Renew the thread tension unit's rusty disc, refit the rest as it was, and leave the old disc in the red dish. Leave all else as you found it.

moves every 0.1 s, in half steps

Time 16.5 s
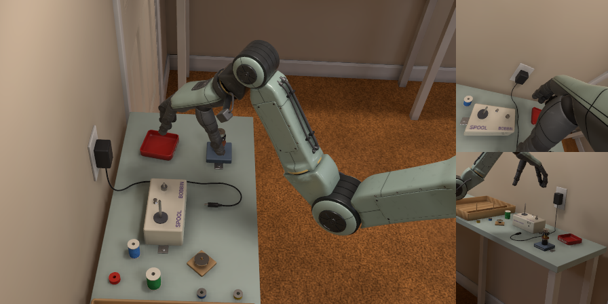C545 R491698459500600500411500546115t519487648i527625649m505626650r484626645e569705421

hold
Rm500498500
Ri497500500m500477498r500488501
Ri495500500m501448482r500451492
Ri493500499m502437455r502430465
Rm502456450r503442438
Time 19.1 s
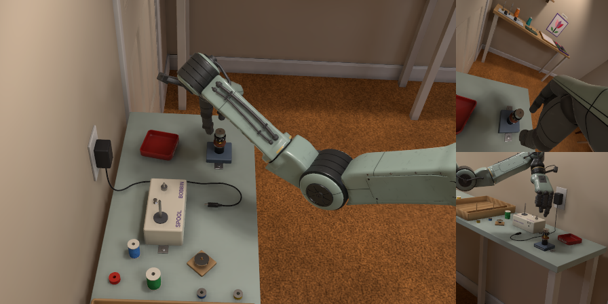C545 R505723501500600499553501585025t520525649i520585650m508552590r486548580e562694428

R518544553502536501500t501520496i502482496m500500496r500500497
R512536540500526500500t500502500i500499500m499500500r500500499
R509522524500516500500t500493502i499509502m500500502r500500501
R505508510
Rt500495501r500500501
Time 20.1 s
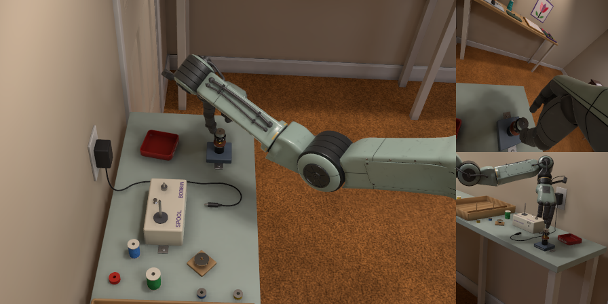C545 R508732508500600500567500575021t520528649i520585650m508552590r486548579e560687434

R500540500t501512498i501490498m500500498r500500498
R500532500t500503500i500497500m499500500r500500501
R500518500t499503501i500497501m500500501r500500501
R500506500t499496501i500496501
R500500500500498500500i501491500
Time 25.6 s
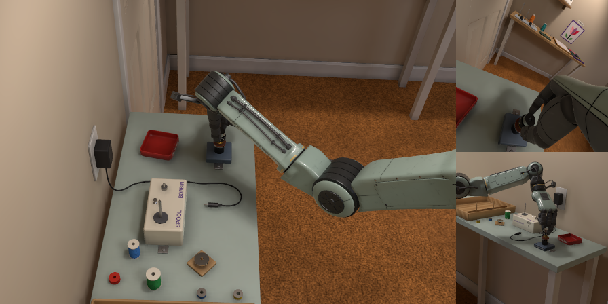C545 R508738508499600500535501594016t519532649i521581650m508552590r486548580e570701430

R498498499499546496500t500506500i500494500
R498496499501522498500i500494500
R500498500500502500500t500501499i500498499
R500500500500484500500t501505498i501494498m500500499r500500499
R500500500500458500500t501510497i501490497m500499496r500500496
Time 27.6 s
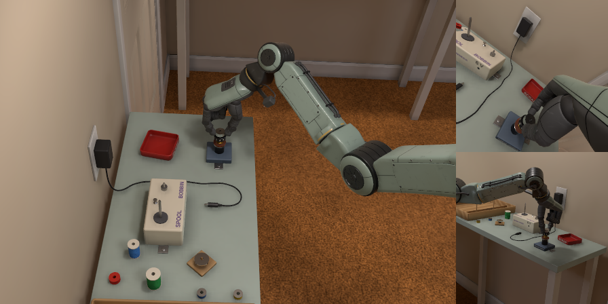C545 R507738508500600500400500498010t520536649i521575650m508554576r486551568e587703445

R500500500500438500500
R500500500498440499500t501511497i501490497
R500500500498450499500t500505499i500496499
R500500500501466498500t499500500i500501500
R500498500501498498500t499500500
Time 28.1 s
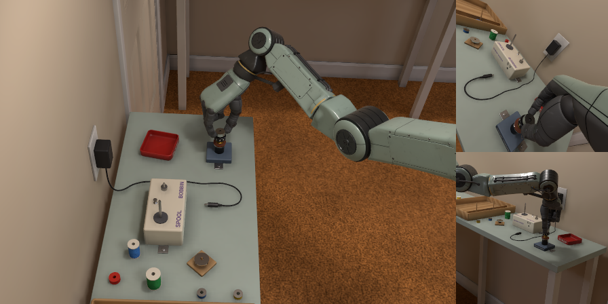C545 R507738508499600500410500457011t520535649i521576650m508554576r486551568e582688456

R500500500498532499500t499499500
R503502499498548499500i500501500
R501502498500554500500t500498500i500502500
R501502498501562498500t500497500i499504500
R500502500501570498500
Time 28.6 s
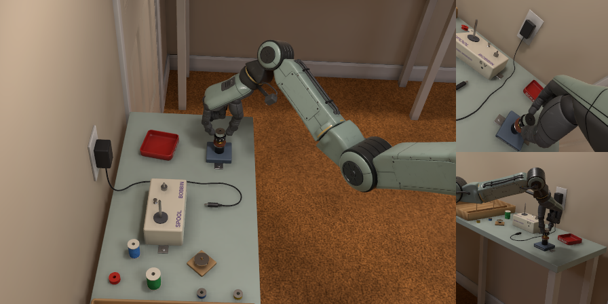C545 R508738509500600500400500506016t519532649i520580650m508555576r486551568e587701447

R498500499500572500500m500499504r500499503
R501500498502574501500m500498508r500498507
R501500498503574499500m500497506r500497508
R498500499501572498500m500497505r500498507
R498500499500572500500m500499504r500499505
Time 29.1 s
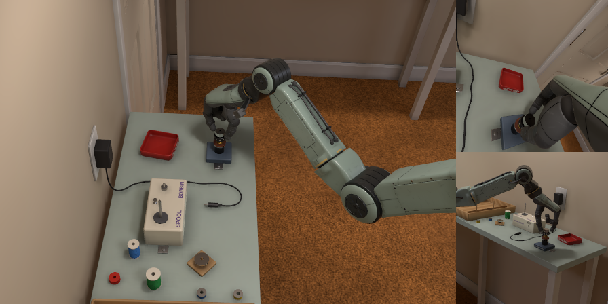C545 R508738508500600499423500563016t519531649i520581650m509551584r487548576e588711434

R500502500501572498500r500500503
R500502500501572498500m499500503
R498500499501574498500m499501502
R498500499501576498500m500501502r500500501
R498502499501576496500
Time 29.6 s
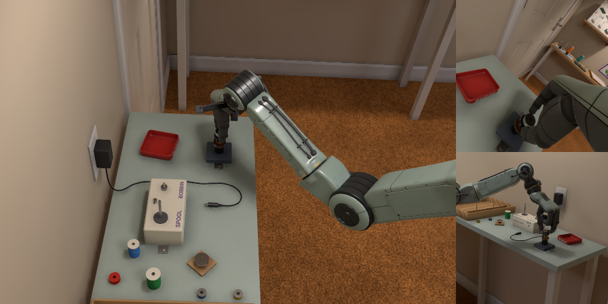C545 R508738509499600500489500599016t519531649i520581650m508551588r486548580e580710428

R498500499501576496500m500501502
R500500500501576498500
R500500500499576497500
R501498498499562497500t500504500i500496500
R501498498499538497500t500506500i501494500
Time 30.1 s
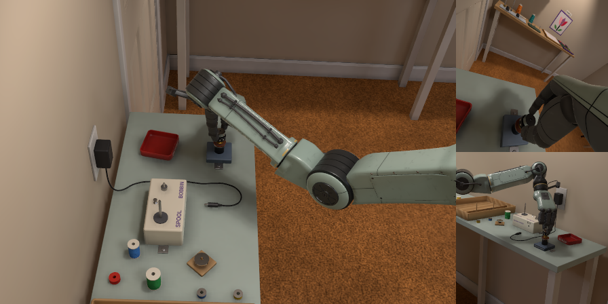C545 R508738508499600500551500586013t519533649i520579650m508552590r486548580e566697431

Ri501494500
R500498500501498498500t500501500i500498500
R500500500501478498500t501505498i501494498m500500499r500500499
R498500499500450500500t501510497i501490497m500500496r500500496
R500500500500434500500t501513496i502487496
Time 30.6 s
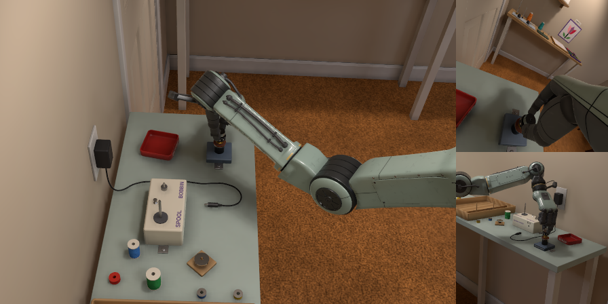C545 R507738508500600500531500595009t520537648i521576650m508552587r486548577e568700430

R500500500500428500500m500500496r500500496
R500500500499426502500m500500496r500500497
R500498500499424502500m500500496r500500497
R500498500500426500500m500500496r500501497
R500500500500428500500
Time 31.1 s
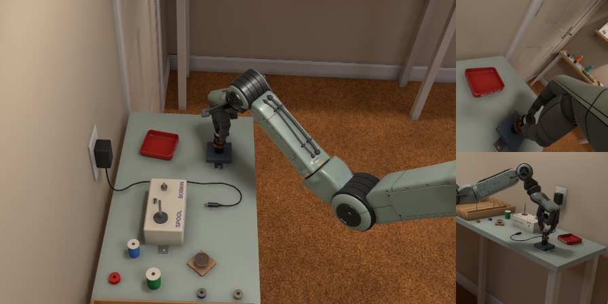C545 R507738508501600500462500593008t519537648i521575650m508552581r486549572e581711428

R500500500499428502500m500500496r500501497
R502498501499426502500
R502498501499426502500m500501497r500501497
R500500500499428502500
R500500500497428501500
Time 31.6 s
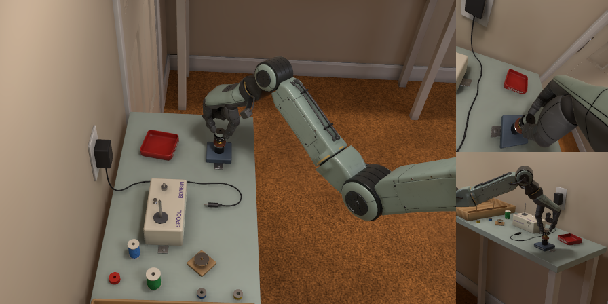C545 R507738508500600501412500547009t519536648i521575650m508553577r486550568e588711435

R500498500498426499500m500501499r500502499
R500500500498426499500
R500498500498428499500
R500498500498434499500
R500500500498438499500
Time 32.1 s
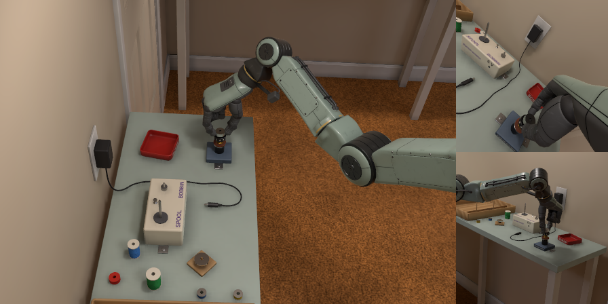C545 R507738508500600501401500488010t520536648i521575650m508554576r486552568e586699449

R500498500498442499500t500509498i501491498
R500498500500456500500t500503499i500497499
R500498500500472500500t499500500i500501500
R500498500498486499500t499500500
R502500501t499500500i500501500
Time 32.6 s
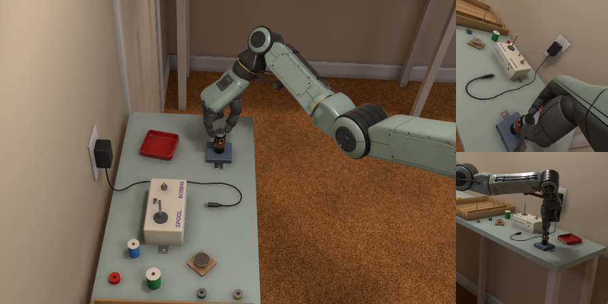C545 R507738508499600500411499454012t520534649i521577650m508554576r486552568e582686457

Rt499500500i500501500
Rt500498500i500502500
hold
R500500500500504500500
R500500500500522500500t500499500i500501500m500499505r500498505
R500500500501542498500m500498509r500499506
R501502498501550498500i500501500m500497506r500499506
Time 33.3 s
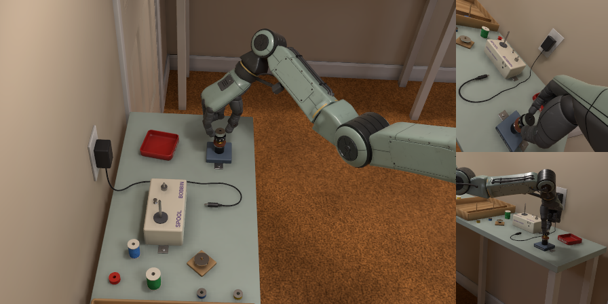C545 R508738509500600500406500465015t520532649i521579650m508553579r486551570e584692453

R499500497500556500500i499501500m500498505r500499506
R499500497500566500500m500499504r500498505
R501502498500572500500m500500503r500498504
R501502498502574501500m500501502
R500500500502574501500m500501502
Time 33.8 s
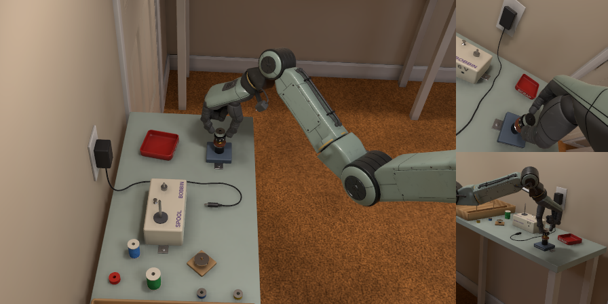C545 R508738508500600500405500532015t520532649i520581650m508551587r487548579e588708440

R498500499500572500500r500500501
R498500499501572498500m499501502
R498500499501572498500
R498502499501572498500
R500502500501572498500
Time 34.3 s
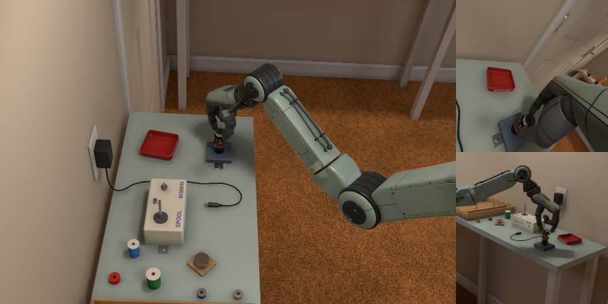C545 R508738508499600499447500585015t520532649i520581650m508552589r487548580e585712430

R500500500501574498500
R498500499501574498500
R498500499501574498500
R498500499501576498500
R498500499499578497500
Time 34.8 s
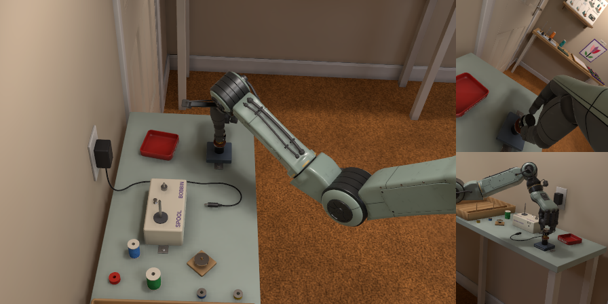C545 R508738509498600500515500599016t520532649i520581650m508552589r487548580e574705428

R499500497499570496500t499502500i500497500
R501500498499546496500t500505500i501495500
R501500498499520497500t500505500i501495500
R500498500500500500500t500504500i501495500
R500498500500482500500t500502499i500496499
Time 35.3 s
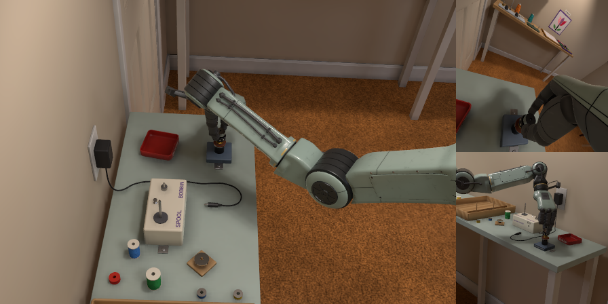C545 R507738508500600500548500588010t520536649i521577651m508552589r487548580e566696431

R500500500500456500500t501507498i501492498m500500497r500500497
R500500500500434500500t501512497i502488496m500500496r500500496
R503500499500424500500i502488496
R503500499500424500500t500513497i501487497m500500496r500500496
R500500500500424500500m500500496
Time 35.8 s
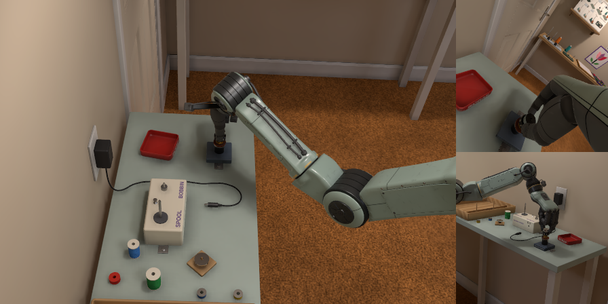C545 R507738508501600500492500600009t521537649i521576650m508552585r487548575e578708428

R500500500499424502500i502487496m500500496r500500497
R502500501499426502500m500500496r500501497
R502500501499426502500
R502500501499426502500m500500496r500501497
R502500501497426501500
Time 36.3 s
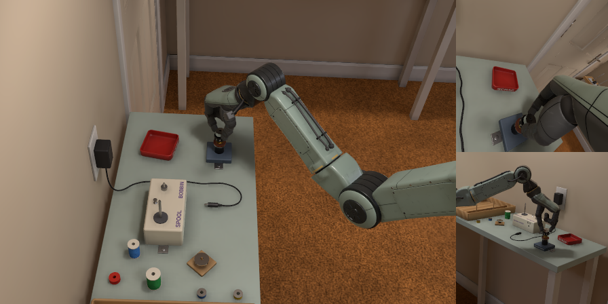C545 R507738508500600501434500575008t521537649i521576650m508553579r487549571e587712432

R501500503498426499500m500501497r500501498
R501500503499426502500
R501500503497428501500r500502498
R501500503497428501500
R501500503497430501500
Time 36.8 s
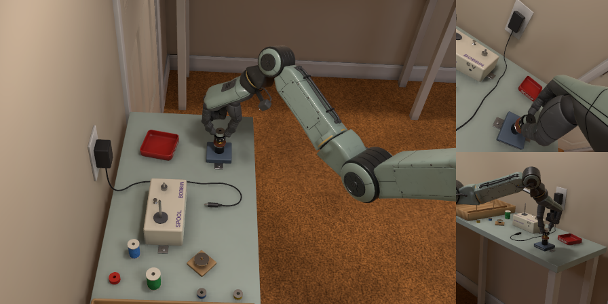C545 R507738508500600501400500509009t521536649i521575650m508554576r486552567e587704444

R501500503498436499500
R499500502498440499500
R500498500498446499500t499507498i500493498
R499498502498460499500t500501500i500499500
R499500502500488500500t500499500i500501500
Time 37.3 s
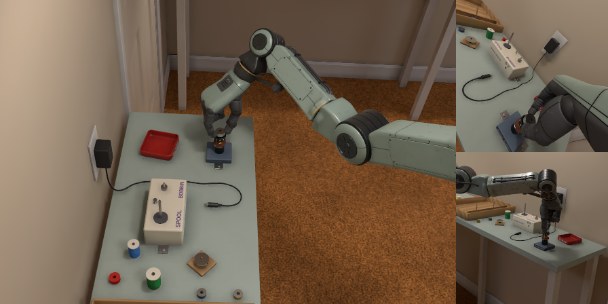C545 R507738508500600500409500458010t522536649i521576650m508554576r486552567e582688456

R500500500500522500500
R502500501498544499500t498499500i500501500
R500500500498552499500t499499500
R501500498500562500500t500497500i500503500
R501502498500570500500
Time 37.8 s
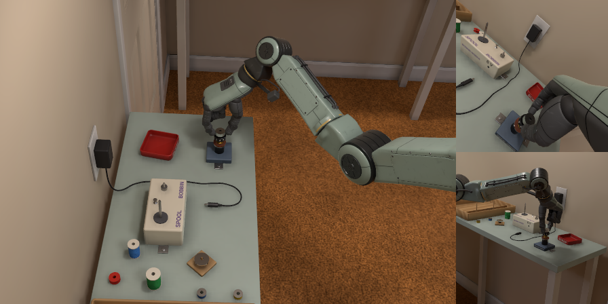C545 R508738509500600500400500496014t521534649i521578650m508554576r486552567e586700447

R499502497500574500500t500498500m500499504r500499504
R498500499502574501500t499499500i499500500m500499508r500497507
R498500499502572501500i499500500m500498509r500497508
R500500500500572500500m500500506r500499506
R501502498501572498500m500501504r500500505
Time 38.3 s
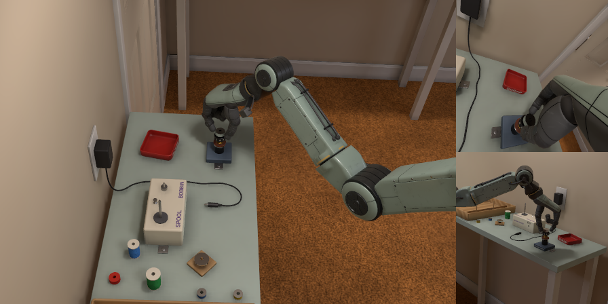C545 R508738508499600499421500561016t520532649i520581650m508551585r487549576e588711434

R498500499501572498500m500500503
R498502499501572498500m500500503r500500502
R498500499501572498500m500500503
R500500500501574498500
R500500500501574498500
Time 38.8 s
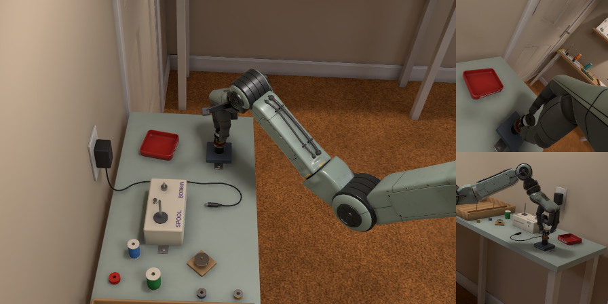C545 R508738508499600500478500598016t520532649i520581650m508552589r487549579e581711428

R498502499499576496500
R498502499499578496500
R498500499499578497500t500502500
R501498498501560498500t499505500i500496500
R501496498501534498500t500506500i501495500
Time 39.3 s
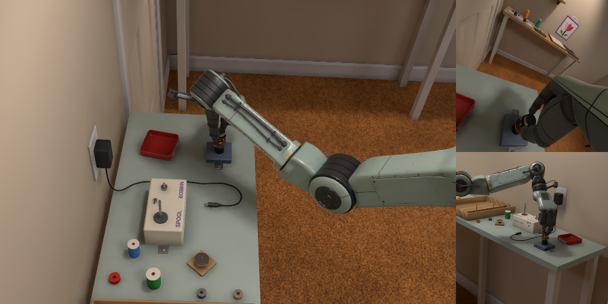C545 R507738508499600500544500590014t520534649i520580650m508552590r487549579e567698430

Rt500506500i501495500
R500500500499496497500t500503499i500498499
R500500500499472497500t501508498i501493498m500500498r500500499
R500500500500444500500t501512496i502489497m500499496r500500496
R502500501499428502500t501513496i502488497
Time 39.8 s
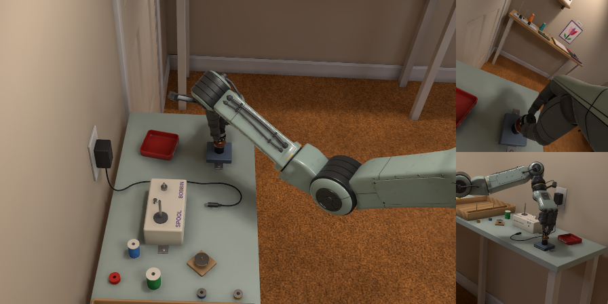C545 R507738508501600500536500593009t520537649i521577650m508552589r487549578e570702429

R502500501500424500500t500513496i501488497m500500496r500500497
R502500501500422500500m500500496r500500497
R502500501499422502500m500500496r500500497
R502498501499424502500m500500496r500501497
R502498501499426502500m500500496r500501497
